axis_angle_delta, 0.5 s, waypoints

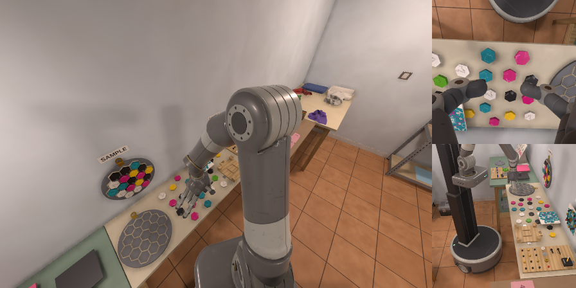R 424 121 181, 0 0 -100, -53 85 0, 47, tips 0 -36 158, 30 123 158, 0 34 160, -30 123 158. Base. Head -14 42. Camera 22 136 906, 72 -18 -67, -24 -97 0

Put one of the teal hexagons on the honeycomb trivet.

position: -0.1 0.0 0.0; gripper: 4.8; thumb: 0.0 0.0 0.0; index: 0.0 0.2 -0.1; middle: 0.0 0.0 0.0; ring: 0.0 0.2 -0.1
base: 6.8 0.0 0.0
